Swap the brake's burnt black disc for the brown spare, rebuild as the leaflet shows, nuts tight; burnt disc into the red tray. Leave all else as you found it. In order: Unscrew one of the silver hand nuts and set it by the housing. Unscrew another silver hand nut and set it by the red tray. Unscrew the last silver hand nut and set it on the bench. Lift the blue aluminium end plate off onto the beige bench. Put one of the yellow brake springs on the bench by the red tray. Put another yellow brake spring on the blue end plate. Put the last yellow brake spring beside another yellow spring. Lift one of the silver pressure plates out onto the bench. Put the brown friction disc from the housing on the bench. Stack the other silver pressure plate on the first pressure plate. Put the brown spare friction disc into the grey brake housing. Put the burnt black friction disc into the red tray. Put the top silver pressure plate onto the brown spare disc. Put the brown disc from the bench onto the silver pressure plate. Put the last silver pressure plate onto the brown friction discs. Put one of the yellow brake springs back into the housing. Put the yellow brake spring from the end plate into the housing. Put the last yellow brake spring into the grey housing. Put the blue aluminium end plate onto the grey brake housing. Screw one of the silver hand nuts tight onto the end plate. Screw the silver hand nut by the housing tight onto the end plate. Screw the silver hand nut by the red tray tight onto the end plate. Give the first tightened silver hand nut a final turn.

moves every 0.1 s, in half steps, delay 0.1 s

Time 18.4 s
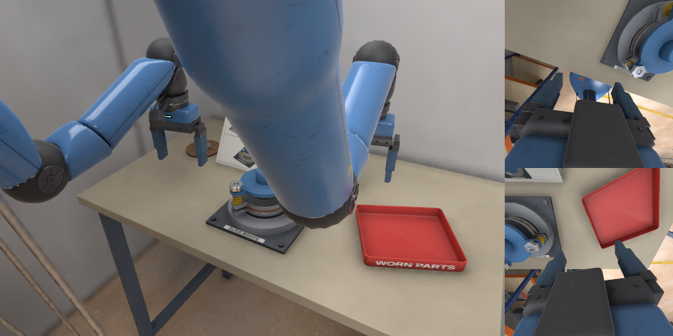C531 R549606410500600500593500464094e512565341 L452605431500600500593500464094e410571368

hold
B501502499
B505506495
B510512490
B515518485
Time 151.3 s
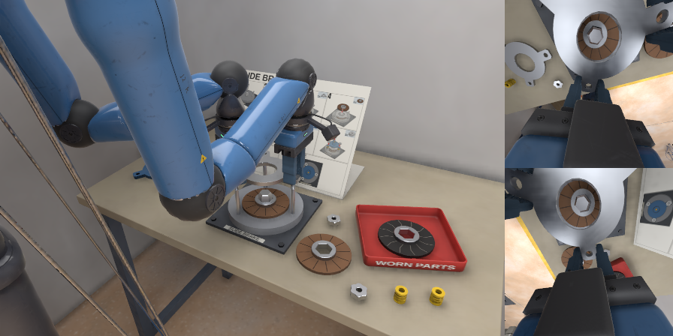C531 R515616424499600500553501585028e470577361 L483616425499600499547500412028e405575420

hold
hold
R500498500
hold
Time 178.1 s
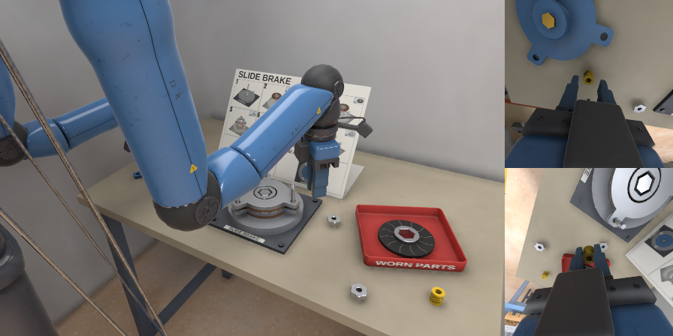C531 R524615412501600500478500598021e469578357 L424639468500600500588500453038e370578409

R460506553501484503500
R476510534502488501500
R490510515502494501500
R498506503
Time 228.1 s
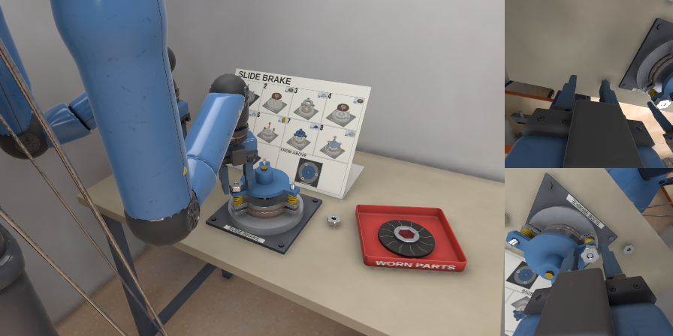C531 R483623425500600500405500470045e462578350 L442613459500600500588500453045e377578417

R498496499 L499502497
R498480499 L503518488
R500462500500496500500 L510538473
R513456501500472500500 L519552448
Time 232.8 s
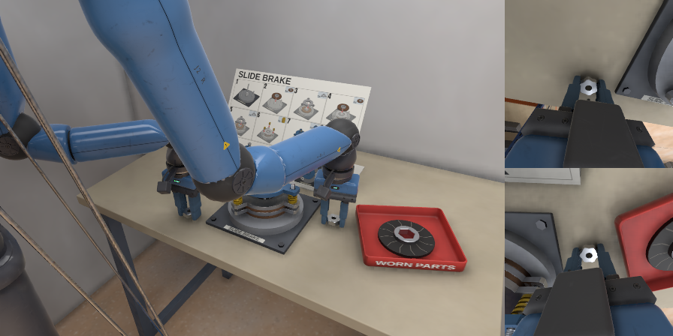C531 R539647422500600500594500466033e482574368 L450647434500600500588500453032e373578417

R494440501500472500500 L513442506
R487430501500446500500 L530430512
R477426502499424502500 L555424521
R470424502499408502500 L578424530
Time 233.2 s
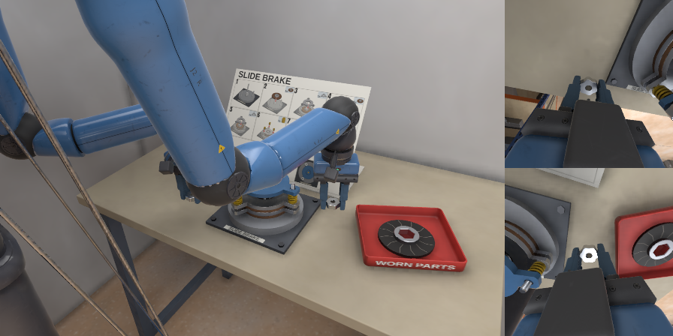C531 R538633422501600500600499494033e480575367 L455634436500600500588499453032e375578417

R465428504500400500500 L595428536
R459436505500394500500 L603434539
R457450504499392502500 L605446540
R456462506499392502500 L603462539
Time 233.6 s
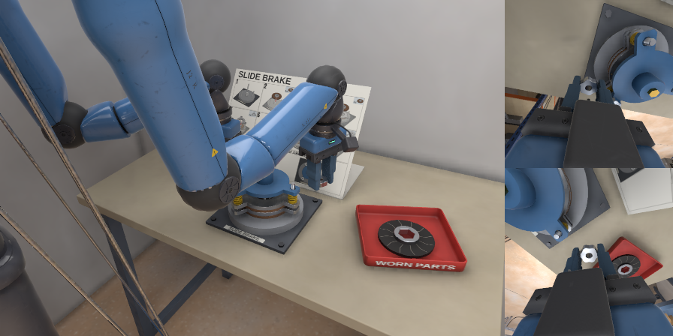C531 R529618423501600500576499566033e476576365 L476619444500600499588500453032e397576423

R455478505500390500500 L597480537
R456490503500392500500 L586494533
R460498503500398500500 L562504522
R465504504500404500500 L538508515
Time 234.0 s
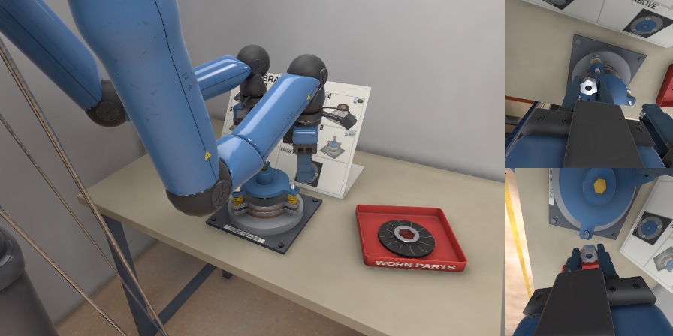C531 R520614424500600500503500600033e473577363 L496615452499600499588500453032e419568430

R473510502500416500500 L517508506
R483510501500432500500 L504506500
R493508500500462500500
R498506499500488500500
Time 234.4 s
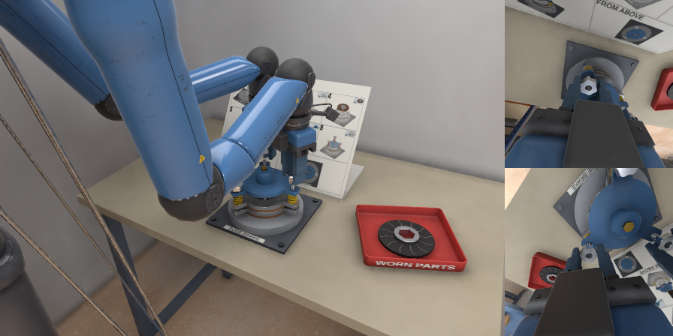C531 R515616424500600500451500587032e470577361 L500617453500600500588500453032e423565431

hold
R500500500
hold
hold
R500502500 L497502501
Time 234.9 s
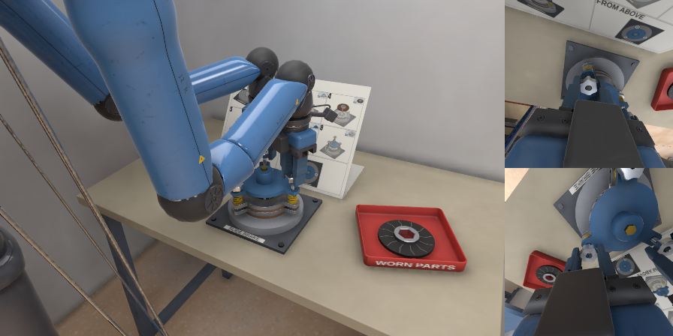C531 R515617424500600500447500585032e470577361 L500617453500600500588500453032e423566431

R502506501 L497506501
R502510501 L500510500
R500512500 L500512500
R501514498 L500512500
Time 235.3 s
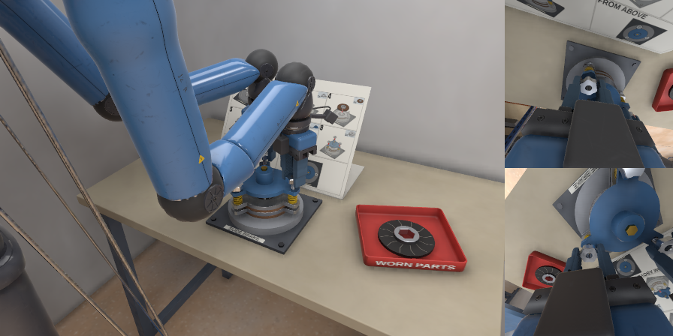C531 R515618424500600500447500585032e470577361 L499618453500600500588500453032e423566431

R500512500 L500512500
hold
R500500500
hold
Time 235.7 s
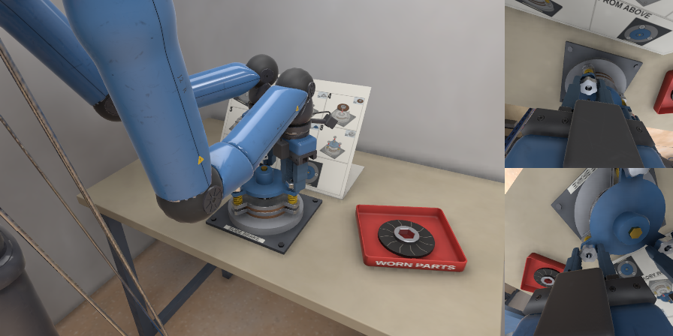C531 R515621424500600500447500585032e470577360 L500621453500600500588500453032e423566431

hold
R500500500500544500500 L500500500500546500500
R500500500500590500500 L500500500500590500500
R500500500500606500500 L500498500500606500500
R500500500500608500500 L500498500500608500500
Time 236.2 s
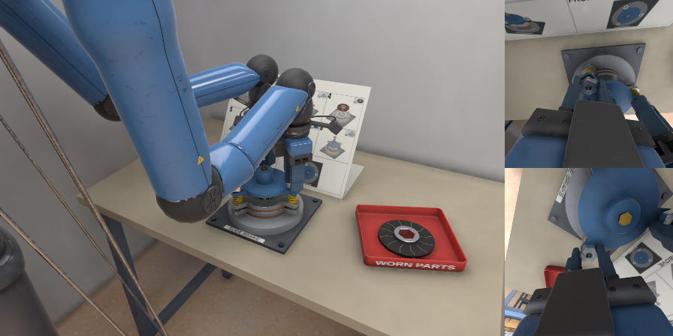C531 R515621424500600500488500599032e470577360 L500621453500600500560500420032e423566431

R499500502500608500500 L500498500500608500500
R499500502500608500500 L500498500500608500500
R499500502500608500500 L500498500500608500500
R501500503500608500500 L500498500500608500500
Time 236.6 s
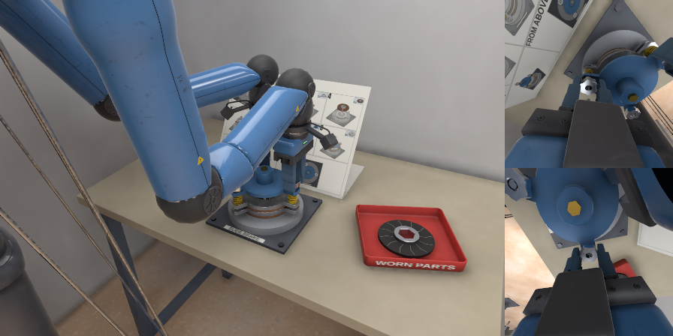C531 R515621424500600500556500583032e469577360 L500621453500600500492500400032e423566431

R501500503500608500500 L500498500500608500500
R501498503500608500500 L500498500500608500500
R501498503500608500500 L500498500500608500500
R501498503500608500500 L500498500500608500500
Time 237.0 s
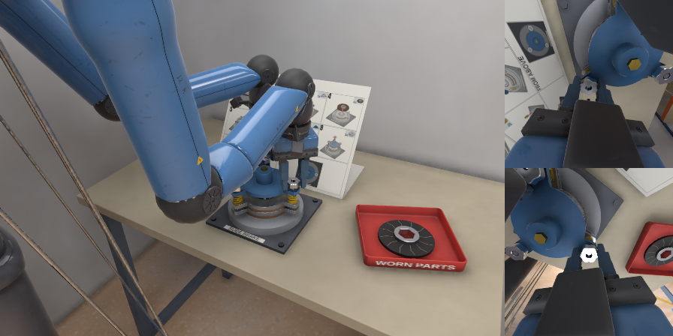C531 R515621424500600500600500505032e469577360 L500621453500600500415500447032e423566431

R502498504501608498500 L500498500500608500500
R502498504501608498500 L500498500500608500500
R502498504501608498500 L500498500500608500500
R503498502501608498500 L500498500500608500500
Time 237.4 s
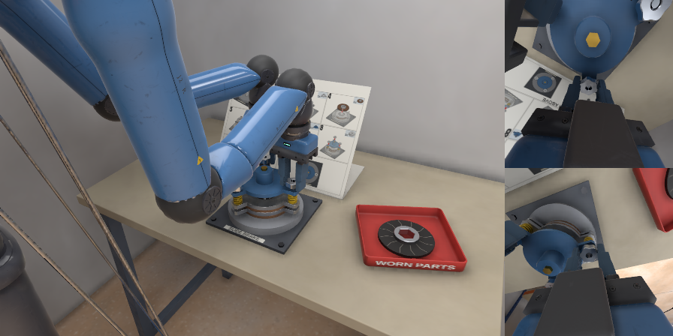C531 R515621424500600500571500430032e469577360 L500621453500600500403500526032e423566431

R503498502500608500500 L500498500500608500500
R503498502500600500513 L500498500500600500513
R503498502501562498500 L500498500500562500500
R503498502501522498500 L500498500500522500500
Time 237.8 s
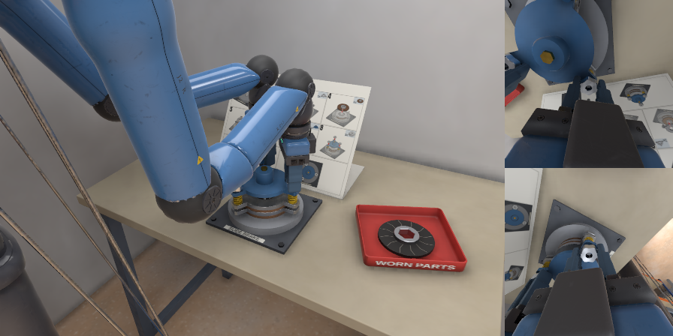C531 R515621424499600500504500400032e469577360 L500621453500600500447500585032e423566431

hold
hold
hold
R500500500500492500500 L498500499500492500500
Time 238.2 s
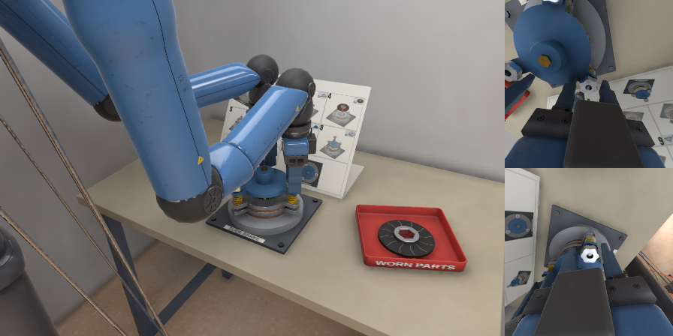C531 R515621424500600500500500400045e469577360 L500621453500600500451500587045e423566431

R500500500500450500500 L498500499500450500500
R500498500500406500500 L498498499500406500500
R498498499498386499500 L500498500500386500500
R498500499498382499500 L500500500500382500500
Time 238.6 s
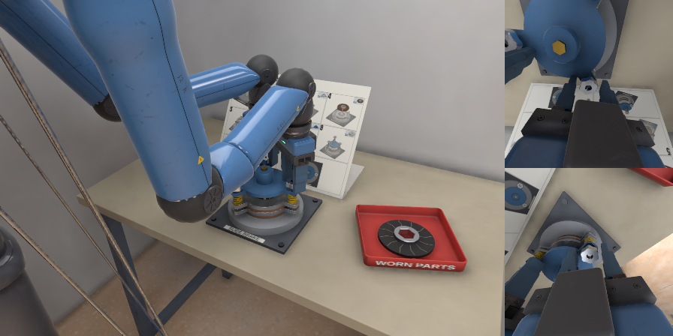C531 R515621424500600500546500411045e470577361 L499621453500600500416500555045e423566431

R500500500500382500500 L500500500500382500500
R500500500500382500500 L500500500500382500500
R500500500500382500500 L500500500500382500500
R500500500500384500500 L500498500500382500500
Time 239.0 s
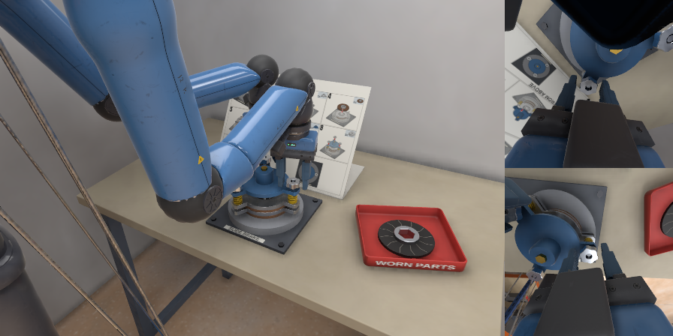C531 R515621424500600500598500481045e470577361 L500621453500600500405500468045e423566431

R501498498500384500500 L500498500500382500500
R500498500500382500500 L500500500500382500500
R500500500500382500500 L498500499500384500500
R500500500500382500500 L498500499500384500500
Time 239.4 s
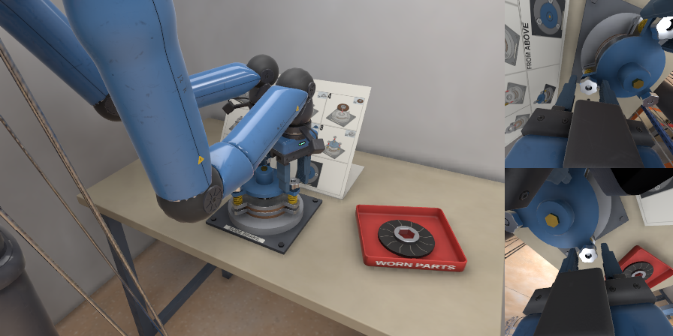C531 R515621424500600500576500565045e470577361 L500621453500600500466500406045e423566431

R498500499500382500500 L500500500500382500500
R498498499500384500500 L500498500500382500500
R500498500500384500500 L500498500500382500500
R500500500500388500460 L500500500500388500460
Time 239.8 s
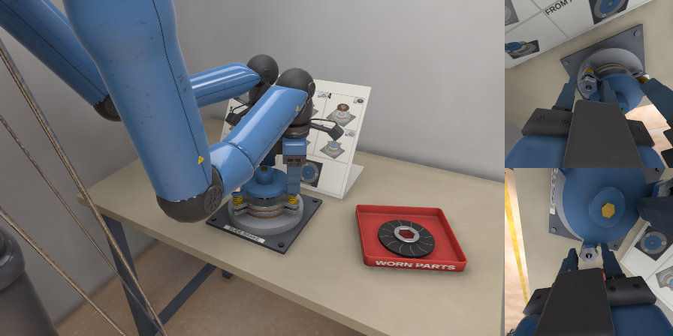C531 R515621424500600500497500600045e470577361 L500621453500600500552500415045e423566431

R500500500500418500460 L500500500500420500460
R500500500500454500460 L500500500500454500460
R500500500500480500460 L500500500500480500500
L500498500500494500463
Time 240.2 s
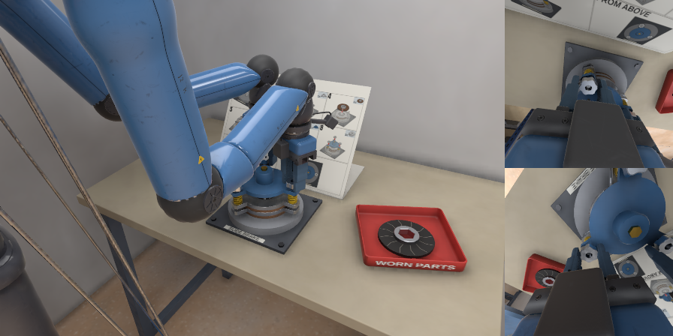C531 R515621424500600500447500585033e470577361 L500621453500600500588500452033e423566431

hold
hold
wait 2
R500500500501546498500 L500498500500546500500
R500500500501592498500 L500498500500592500500
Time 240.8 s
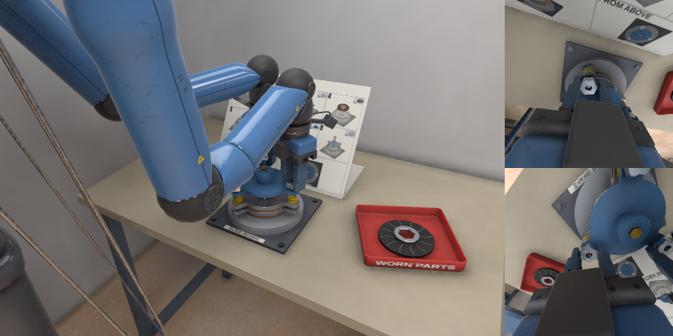C531 R515621424500600500447500585032e470577361 L500621453500600500588500453032e423566431

R500500500500606500500 L500498500500608500500
R500500500502606501500 L498498499500608500500
R499500502500608500500 L498498499500608500500
R499500502500608500500 L498498499500608500500
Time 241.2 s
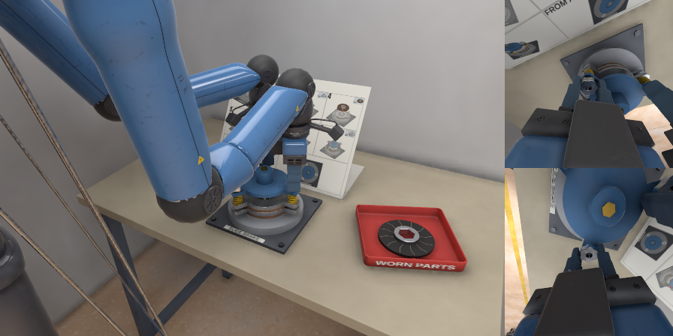C531 R515621424500600500518500598032e469577360 L500621453500600500532500405032e423566431

R499500502501608498500 L500498500500608500500
R501500503500608500500 L500498500500608500500
R501500503500608500500 L500498500500608500500
R501500503501608498500 L500498500500608500500
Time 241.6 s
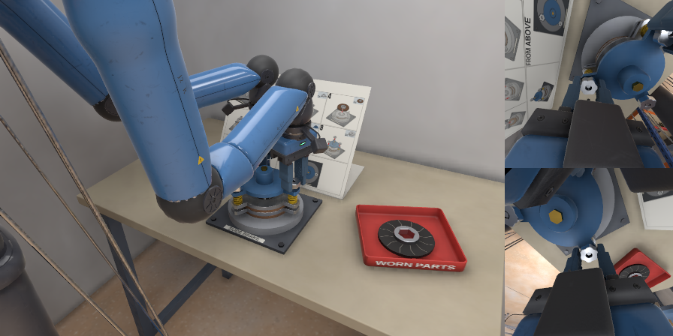C531 R515621424500600499585501553032e470577361 L500621453500600500452500412032e423566431

R501500503501608498500 L500498500500608500500
R502500504501608498500 L500498500500608500500
R502500504501608498500 L500498500500608500500
R502500504501608498500 L500498500500608500500
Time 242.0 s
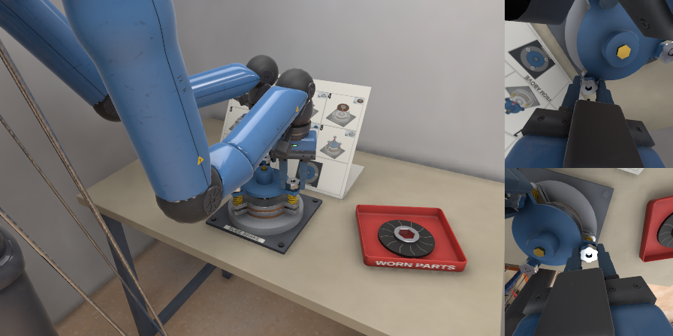C531 R515621424499600499597500474032e469577360 L500621453500600500403500475032e423566431

R502500504501608498500 L500498500500608500500
R503500502501608498500 L500498500500608500500
R503500502501608498500 L500498500500608500500
R503500502498602499513 L500498500500600500513
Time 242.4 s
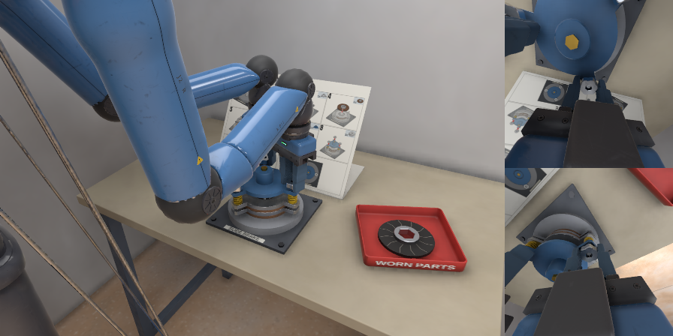C531 R515621424499600500547500412032e469577360 L500621453500600500416500554032e423566431

R503500502498564499500 L500498500500562500500
L500498500500522500500
hold
hold
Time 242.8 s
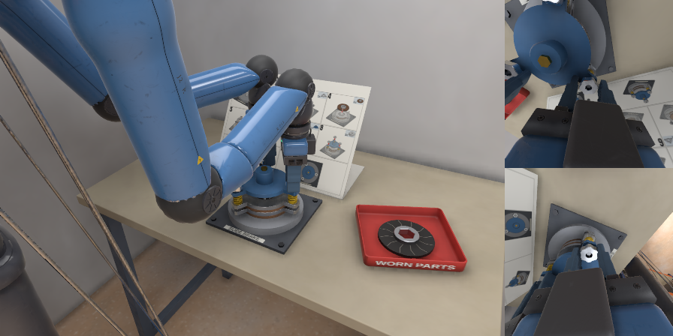C531 R515621424499600500499500400032e469577360 L500621453500600500451500587045e423566431

hold
R500500500500492500500 L500500500500492500500
R500498500500450500500 L498500499500450500500
R500498500500406500500 L498500499500406500500
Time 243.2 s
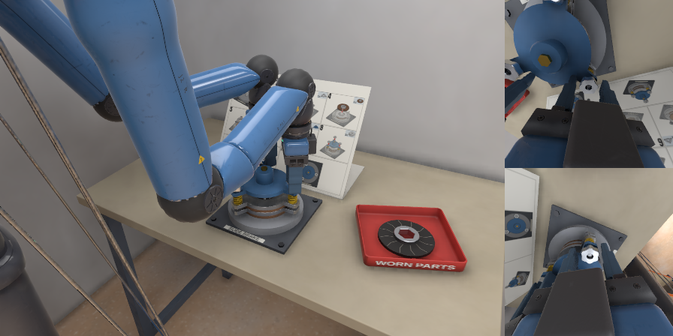C531 R515621424500600500502500400045e470577361 L500621453500600500449500586045e423566431

R498500499500386500500 L498500499500386500500
R498500499500384500500 L500500500500384500500
R500500500500382500500 L500500500500382500500
R500498500500382500500 L500498500499382502500
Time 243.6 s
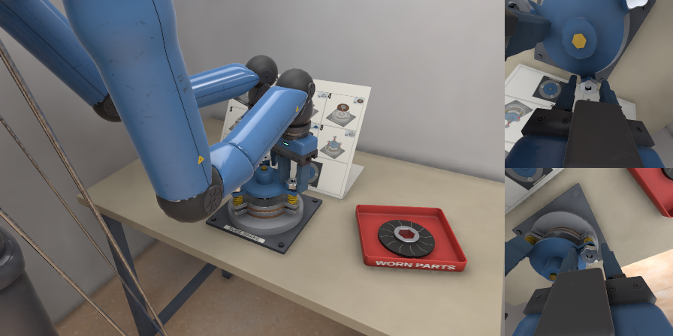C531 R515621424500600500573500431045e470577361 L499621453500600500403500524045e423566431

R500498500500382500500 L500498500499382502500
R501500498500382500500 L500500500500384500500
R501500498500384500500 L500500500500384500500
R498500499500382500500 L500500500500382500500
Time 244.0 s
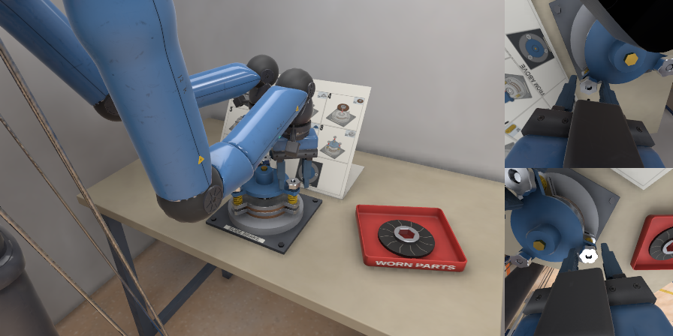C531 R515621424500600500600500503045e470577361 L500621453500600500415500448045e423566431

R500500500500382500500 L500498500500382500500
R500498500500382500500 L498500499500382500500
R500498500500382500500 L500500500500382500500
R500500500500386500460 L500500500500386500460
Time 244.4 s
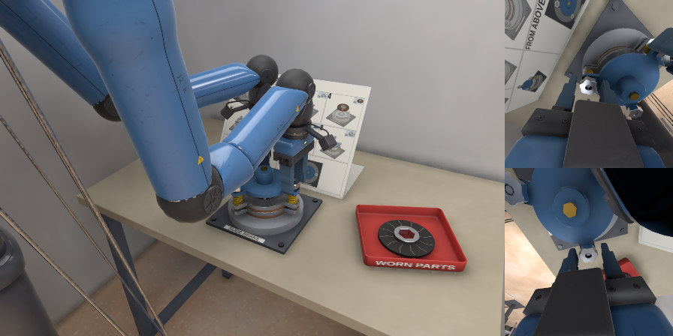C531 R515621424500600500551500586045e470577361 L499621453500600500498500400045e423566431

R500500500500410500460 L500498500500410500460
R500500500500438500460 L500498500500436500460
R500498500500468500500 L500498500500466500460
R500498500500490500463
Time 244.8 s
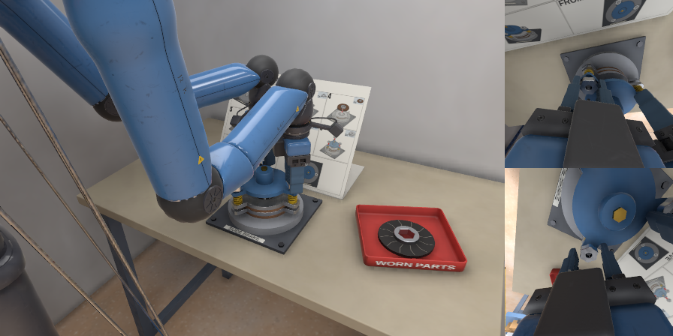C531 R515621424500600500484500599037e470577361 L500621453500600500563500422033e423566431

hold
hold
hold
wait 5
R499498502500546500500 L500500500500546500500
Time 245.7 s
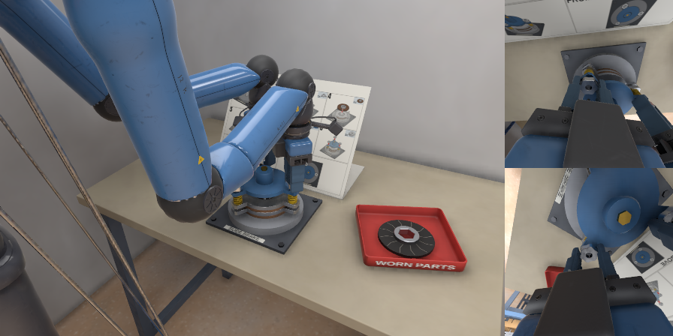C531 R515621424500600500480500598033e470577361 L500621453500600500566500425033e423566431

R499498502500592500500 L500500500500592500500
R499498502501608498500 L500500500500608500500
R499498502500610500500 L500500500500610500500
R501498503500610500500 L500500500500610500500
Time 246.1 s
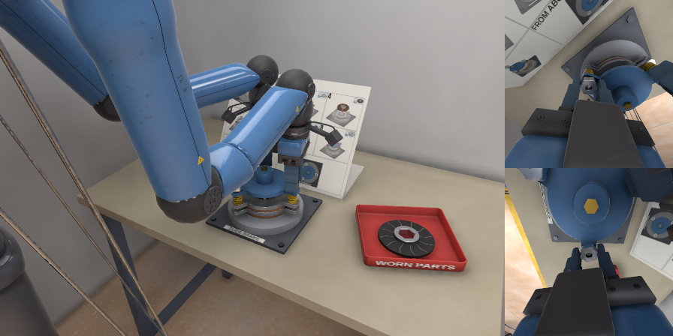C531 R515621424500600500544500590033e469577360 L500621453500600500506500400033e423566431

R501498503500610500500 L500500500500610500500
R501498503501612498500 L500500500500610500500
R501498506501612498500 L500500500500610500500
R501498506500610500500 L500500500500610500500
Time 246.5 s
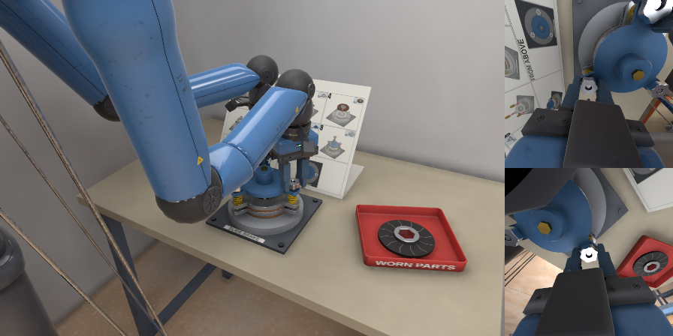C531 R515621424500600499596500528033e469577360 L500621453500600500430500429033e423566431

R502498504503610499500 L500500500500610500500
R504498505503610499500 L500500500500610500500
R504498505501610498500 L500500500500610500500
R504498505501612498500 L500500500500610500500
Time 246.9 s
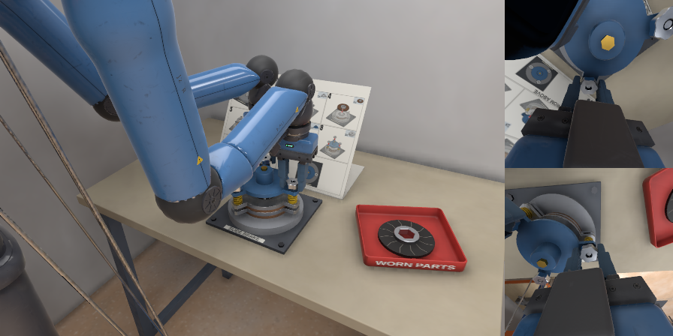C531 R515621424499600499585500448033e469577360 L500621453500600500400500504033e423566431

R504498505501610498500 L500500500500608500500
R505498503501610498500 L500500500500608500500
R505498503501604498512 L500500500500602500512
R505498503501564498500 L500500500500564500500
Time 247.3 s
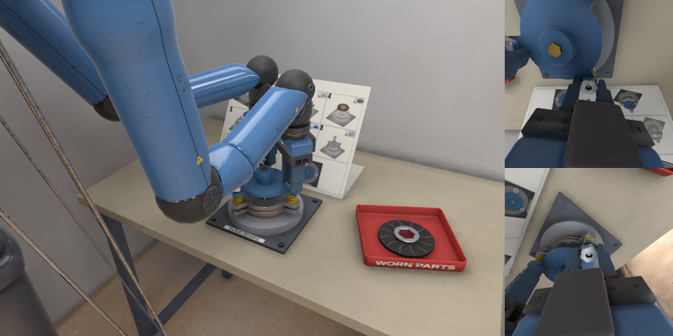C531 R515621424499600500519500402033e469577360 L500621453500600500435500576033e423566431

R506498502501522498500 L500500500500522500500
hold
hold
hold
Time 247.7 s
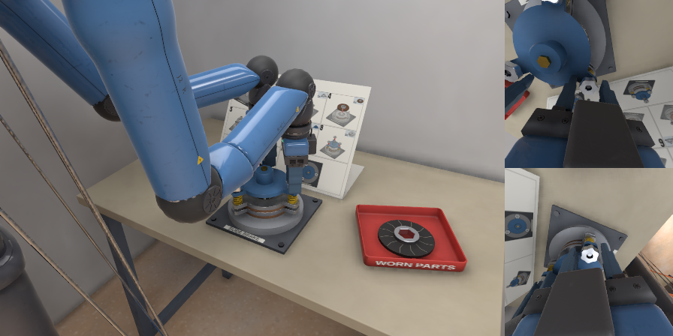C531 R515621424500600500500500400045e469577360 L500621453500600500451500587045e423566431

R498498499500492500500 L498498499500492500500
R497498501500450500500 L498498499500450500500
R498500499498406499500 L500498500500406500500
R500500500498386499500 L500500500500386500500
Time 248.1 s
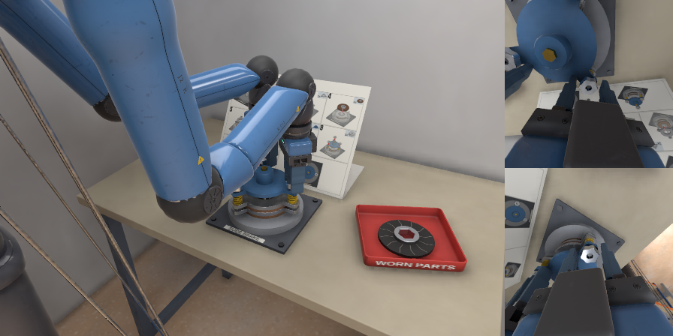C531 R515621424500600500526500403045e470577360 L499621453500600500430500571045e423566431

R500500500500384500500 L500500500500384500500
R500500500500384500500 L500500500500382500500
R500500500500382500500 L500498500500382500500
R500498500500382500500 L500498500500382500500
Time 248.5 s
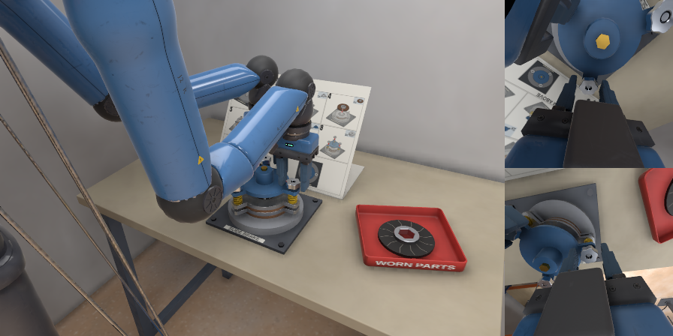C531 R515621424500600500591500459045e469577360 L500621453500600500400500490045e423566431

R500498500500382500500 L500500500500382500500
R500500500500382500500 L500500500500384500500
R500500500500382500500 L500500500500384500500
R500500500500384500500 L498498499500382500500
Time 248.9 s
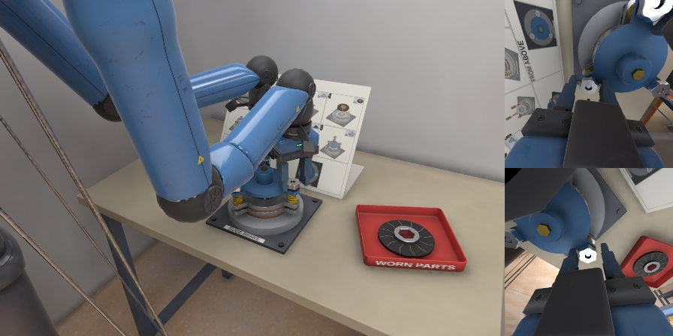C531 R515621424500600500589500546045e470577361 L500621453500600500445500416045e423566431

R498500499500384500500 L498498499499382502500
R498498499500382500500 L500500500500382500500
R500498500501382498500 L500500500500382500500
R500500500501382498500 L500500500500384500500
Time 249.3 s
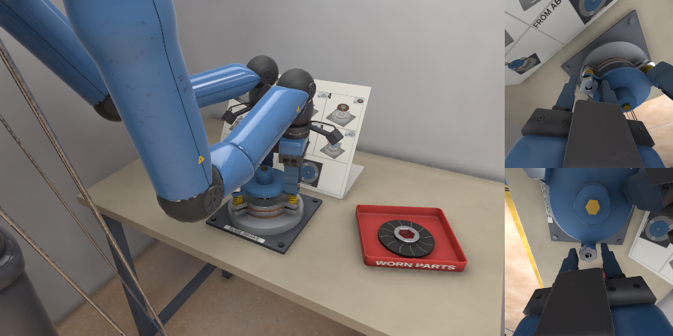C531 R515621424500600500519500598045e470577361 L500621453500600500532500405045e423566431

R498500499500390500460 L500498500500390500460
R500500500500420500460 L500500500500418500460
R500500500500452500460 L500500500498452499460
R500498500500480500500 L500500500500480500500
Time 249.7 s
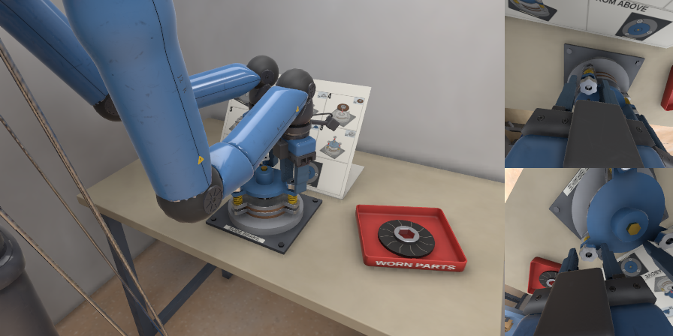C531 R515621424500600500451500587045e470577361 L500621453500600500586500448044e423566431

R500498500500494500500 L498500499500494500464
R500498500500500500490
R500498500500500500490
R500498500500500500490
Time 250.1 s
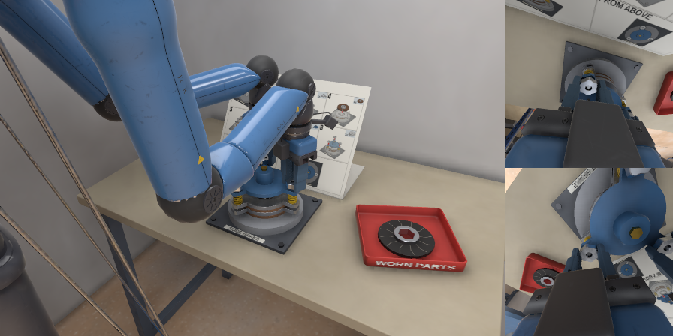C531 R515621424500600500446500584033e470577361 L500621453500600500589500453033e423566431

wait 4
R500498500500546500500 L498500499500546500500
R500498500500592500500 L498500499500592500500
R500498500500606500500 L498500499500608500500
R500498500500608500500 L498500499500610500500
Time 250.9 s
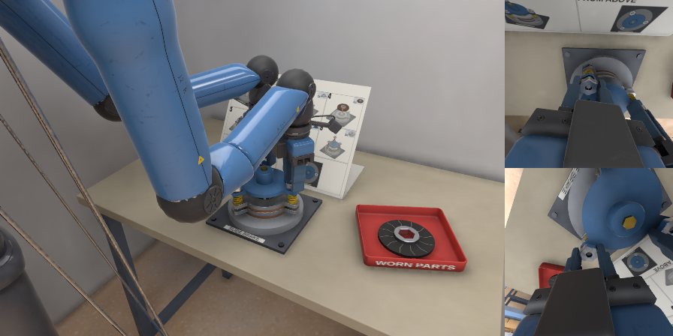C531 R515621424500600500478500598033e470577360 L500621453500600500568500427033e423566431

R499498502500608500500 L498500499500610500500
R499498502500608500500 L498500499500608500500
R501498503500608500500 L498500499500608500500
R501498503500608500500 L498500499500610500500
